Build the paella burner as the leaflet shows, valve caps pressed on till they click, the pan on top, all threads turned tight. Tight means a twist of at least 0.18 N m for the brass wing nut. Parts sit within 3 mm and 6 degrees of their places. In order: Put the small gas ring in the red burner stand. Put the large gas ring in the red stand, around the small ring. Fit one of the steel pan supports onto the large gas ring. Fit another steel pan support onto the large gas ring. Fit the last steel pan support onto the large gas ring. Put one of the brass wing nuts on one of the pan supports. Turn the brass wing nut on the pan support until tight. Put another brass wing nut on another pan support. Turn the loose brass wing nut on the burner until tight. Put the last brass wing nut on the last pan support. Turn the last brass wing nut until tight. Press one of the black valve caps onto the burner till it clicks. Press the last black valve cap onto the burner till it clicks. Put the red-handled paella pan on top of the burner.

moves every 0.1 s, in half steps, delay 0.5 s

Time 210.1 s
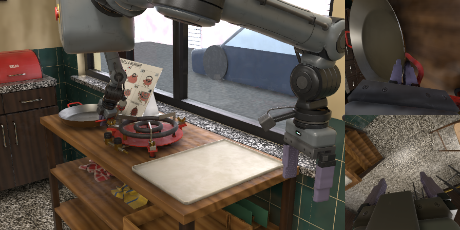C517 R564591429500600500529500404094e506496394 L415649706464581546550558436011e425516672

L498446506
L498422506
L498404506
L502398501
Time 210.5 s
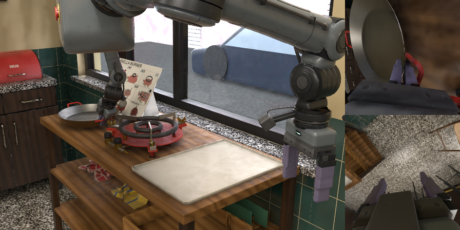C517 R564591429500600500529500404094e506496394 L415648706464581546550558436011e425516672

L515412489
L532432474
L553462456505500504500
L569482443
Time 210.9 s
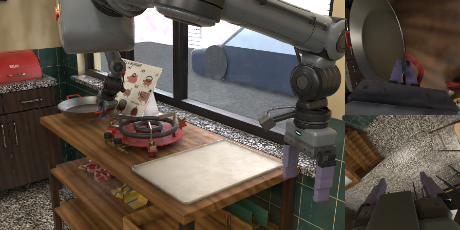C517 R564591429500600500529500404094e506496394 L415636706464581547550559436011e419507673

L578494435
L578496435
L575496435
L573494438
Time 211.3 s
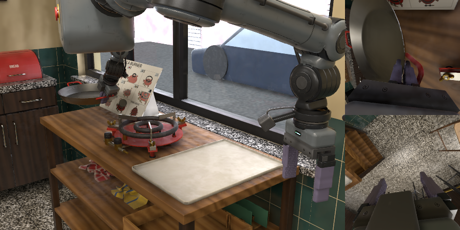C517 R564591429500600500529500404094e506496394 L419619702463580547550559437011e411495672

L558494452e553532505
Re500504500 L541496467e543520505
L529498472e541520503
Re490524497 L532498472e553516505
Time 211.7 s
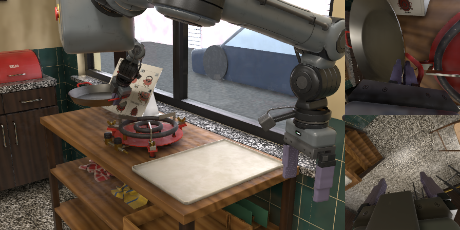C517 R564591429500600500529500404094e506496394 L436618687463581547550559437011e418502673

L537496465e579498506
Re493518496 L555494460e609496500
L560492451508502506500e627492492
Re496512499 L569490446e636496481
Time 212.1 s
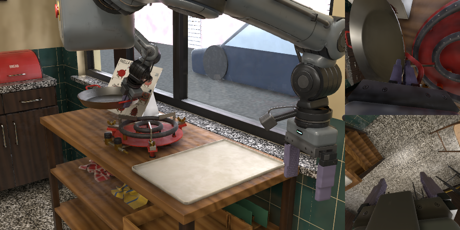C517 R563592429499600500529500404094e506494395 L449618675464581546550558436011e432511674

L574492437e642496470
Re496516499 L578494435e634502455
L576494431e625502448
Re498508499 L578496432508502506500e614500442
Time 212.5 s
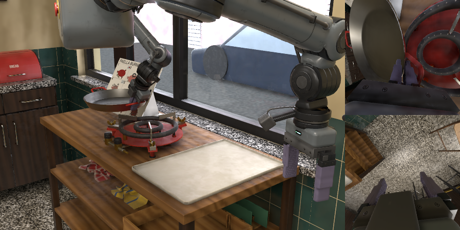C517 R563592429499600500529500404094e506494395 L460618666465582546551558436011e451510673

L576494431e610490433
Re496514499 L568498440e599480429
Re498502499 L554498454e577480436
Re500498500 L534506471e544494456
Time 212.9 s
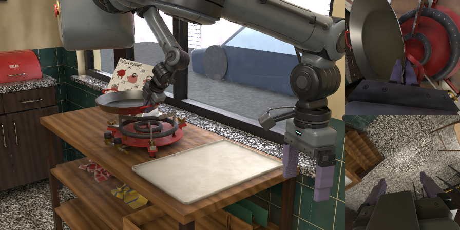C517 R564592429500600500529500404094e506495395 L474618653465582546550558436011e472509667

Re500500500 L513512487e522506477
Re500500500 L501512498e510506488
Re500500500 L500510503e508504491
Re500500500 L502506501e508502491
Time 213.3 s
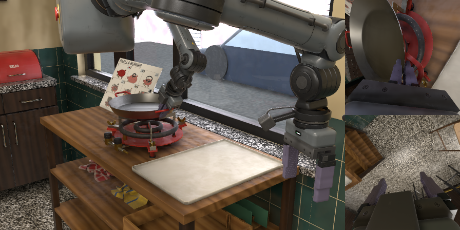C517 R564591429500600500529500404094e505497394 L490618639464581546550558436011e495508653

Re500500500 Le506500492
Re500500500
Re500500500
Re500500500
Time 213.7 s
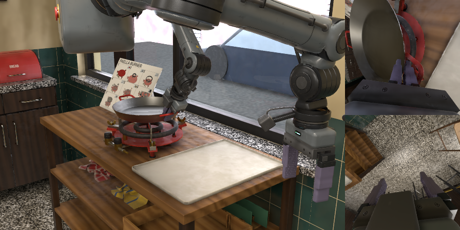C517 R564591429500600500529500404094e505497394 L493621636464581546550558435011e500509647

Re500500500
hold
hold
hold
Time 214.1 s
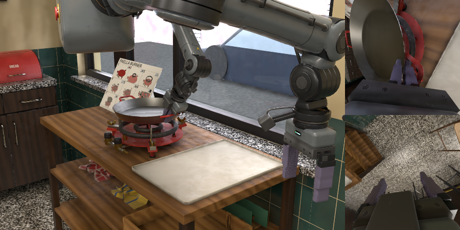C517 R564591429500600500529500404094e505497394 L493622636464581546549559436011e501510646

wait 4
L500496503
L500498503
L499500502
L499502502
L500504503
L500504503
L500502503
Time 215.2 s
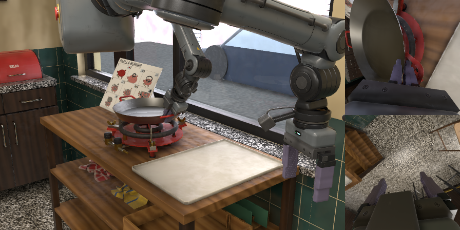C517 R564591429500600500529500404094e505497394 L493622636464581546549559436011e501510646

L499500502
L500500500503502503500
L500498500498502499500
L500498500494500495500
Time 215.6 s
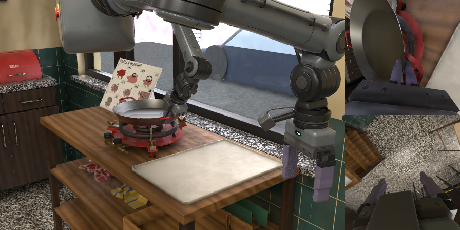C517 R564591429500600500529500404094e505497394 L493624636464581546549559436011e501511646

L500500500492500494500
L502500501495500496500
L500498500498498499500
hold
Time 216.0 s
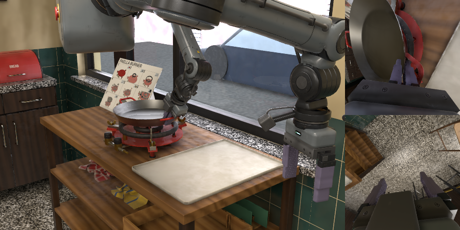C517 R564591429500600500529500404094e505497394 L493625636465581546549558435011e501512645

L500498500500500500500
hold
hold
L500496500506500505500
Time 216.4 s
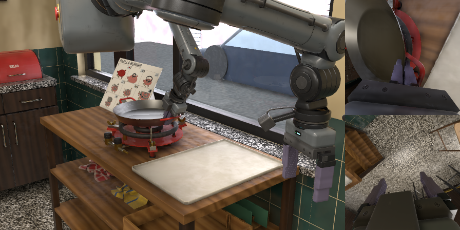C517 R564591429500600500529500404094e505497394 L493625636468585542552553432009e498510649

hold
hold
hold
L500500503495500496510
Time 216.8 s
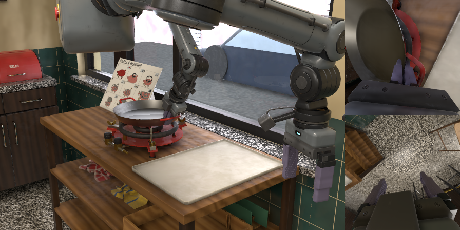C517 R564591429500600500529500404094e505497394 L493625636468585541552552432009e497510650

L500500503495500496504
L499500502
hold
hold
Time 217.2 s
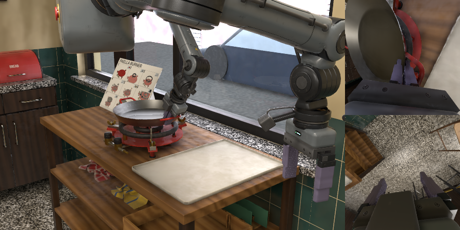C517 R564591429500600500529500404094e505497394 L493625635467584543551554433010e499510648

L500500500
hold
hold
hold
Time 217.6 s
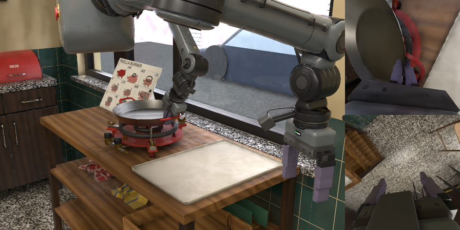C517 R564591429500600500529500404094e505497394 L493625636469586541552552432018e497510650

hold
L503502497498500499500
L504502495495500496500
hold
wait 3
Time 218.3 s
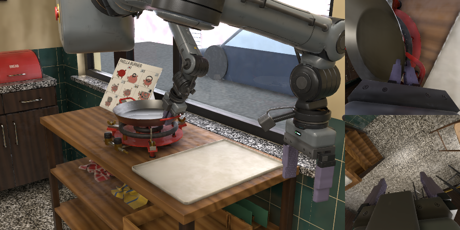C517 R564591429500600500529500404094e505497394 L493625635469586541552551432014e497510650

hold
hold
L503494497500498500500
L504488493
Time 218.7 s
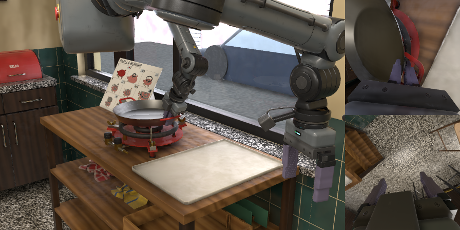C517 R564591429500600500529500404094e505497394 L494625635470587540552550431014e496509651

L509476489
L513464485
L515458482
L515454479
L518448476e520454485
L521444475e526442478
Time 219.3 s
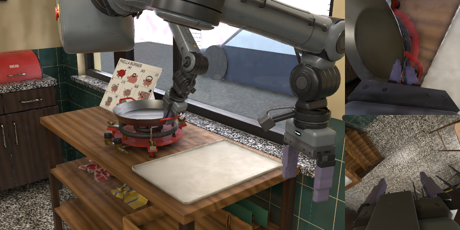C517 R564591429500600500529500404094e505497394 L494623634470587539553550431014e497508651

L521446475e525442476
L514454480e519450477
L510470488e512464486
L506486492
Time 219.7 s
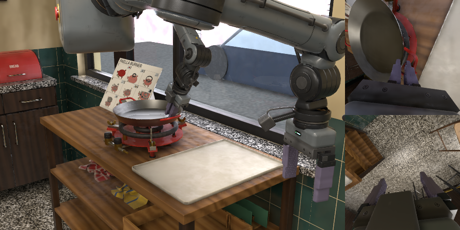C517 R564591429500600500529500404094e505497394 L497613630470587539553550431014e499501649

hold
L500498500
hold
L500500500498500499500
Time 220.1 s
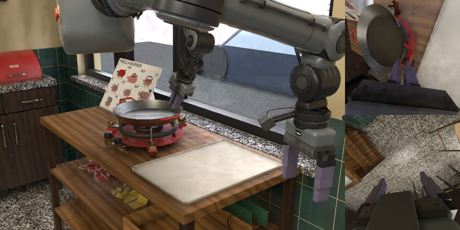C517 R564591429500600500529500404094e505497394 L501603625470587539553550431014e503492645

hold
L500500500500500500500
hold
hold
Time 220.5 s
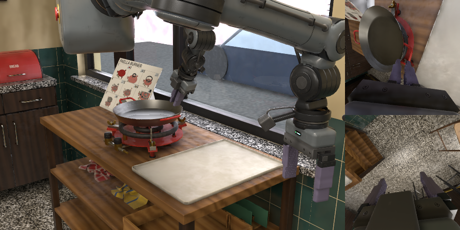C517 R564591429500600500529500404094e505497394 L502601624470587539553550431014e504490644

hold
hold
hold
L500496500500500500540
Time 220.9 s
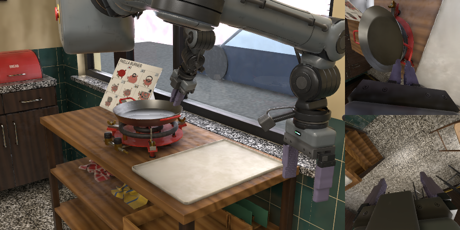C517 R564591429500600500529500404094e505497394 L502601624470587539553549431014e504489644

L500490500500500500540
L500480500500500500540
L500472500500500500540e498466499
L502468501500500500540e503456487
L502470501500500500531e499462492
L500480500
L497490500
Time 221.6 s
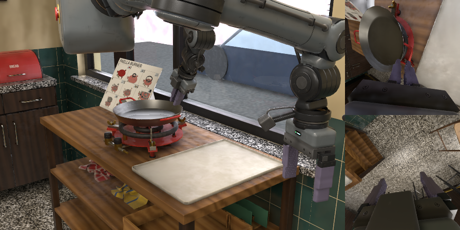C517 R564591429500600500529500404094e505497394 L502600624470587539553549431014e503489645

L500496500
hold
hold
hold
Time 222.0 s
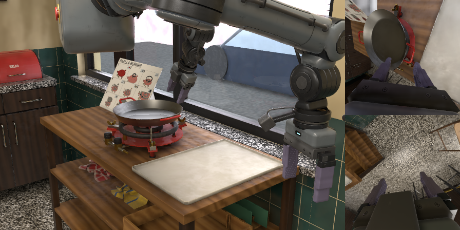C517 R564591429500600500529500404094e505497394 L502593624470587539553549431070e503480644

hold
hold
hold
hold
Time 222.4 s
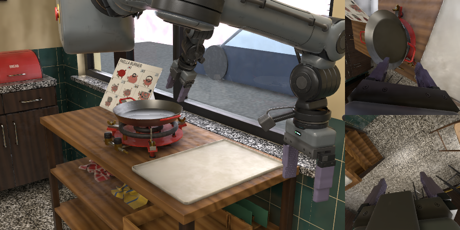C517 R564591429500600500529500404094e505497394 L502592624470587539553549431070e502480644

hold
hold
hold
hold
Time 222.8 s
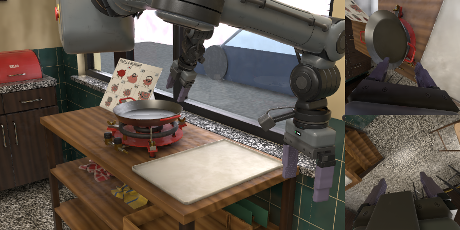C517 R564591429500600500529500404094e505497394 L502593624470587539553549431070e502480644

hold
hold
hold
hold
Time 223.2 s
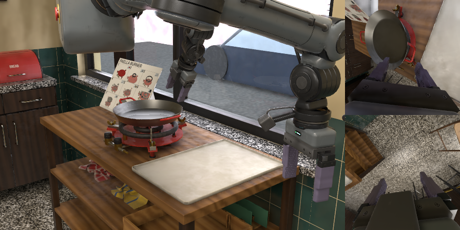C517 R564591429500600500529500404094e505497394 L502593624470587539553549431070e502480644

done
